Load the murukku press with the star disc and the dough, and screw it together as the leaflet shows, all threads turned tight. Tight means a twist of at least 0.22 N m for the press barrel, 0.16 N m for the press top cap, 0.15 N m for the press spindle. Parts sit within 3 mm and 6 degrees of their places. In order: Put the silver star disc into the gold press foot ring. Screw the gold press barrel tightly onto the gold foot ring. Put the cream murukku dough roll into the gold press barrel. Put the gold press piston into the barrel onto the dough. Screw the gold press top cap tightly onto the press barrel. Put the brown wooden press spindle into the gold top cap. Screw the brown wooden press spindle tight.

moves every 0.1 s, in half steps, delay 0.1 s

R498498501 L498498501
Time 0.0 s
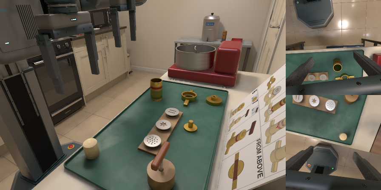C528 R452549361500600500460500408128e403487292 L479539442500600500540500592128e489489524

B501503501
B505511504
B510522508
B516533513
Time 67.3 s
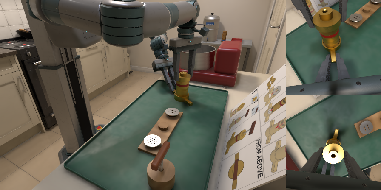C528 R540577427500600500406500465065e484511363 L534600441526573437408500461017e522550568

R499500503500646500500
R499500503500646500500
R498500501500644500500
R498500501500644500500
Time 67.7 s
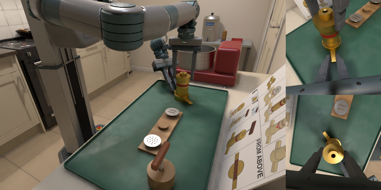C528 R540577427500600500412500547065e484514363 L534600441526573437408500461017e522550568

R499500503500644500500
R499500503500644500500e502510506
R499500503500644500500
R499500503500644500500
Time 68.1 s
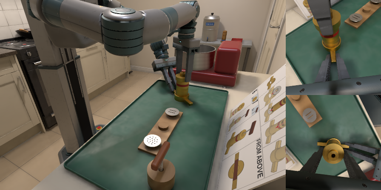C528 R540577427500600500477500597065e484516364 L534600441526573437408500461017e522550568

R498500501500644500500
R498500501500646500500
R498500501500646500500
R498500501500644500500
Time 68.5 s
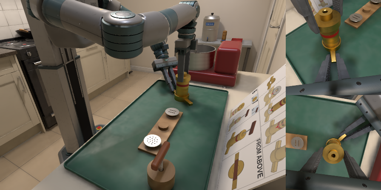C528 R540577427500600500557500582065e484519364 L534600441526573437408500461017e522550568

R498500501500644500500
R498500501500644500500
R498500501500644500500
R498498501500610500500
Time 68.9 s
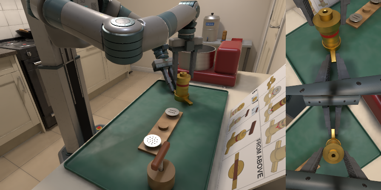C528 R540577427500600500599500511065e483522365 L534600441526573437408500461017e522550568

R498498501500566500500
hold
hold
hold
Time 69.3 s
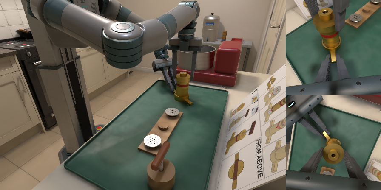C528 R540577427500600500593500463065e483525366 L534600441526573437408500461017e522550568

hold
R499498503500452500512e508442488
R498498501500404500500e513400482
R498498501500368500500
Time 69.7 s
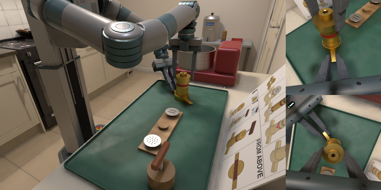C528 R540577428500600501594500467070e483523365 L534600441526573437408500461017e522550568

R497496499500358500500
R498498501500356500500e504478500
R498496501500354500500
R498496501500354500500
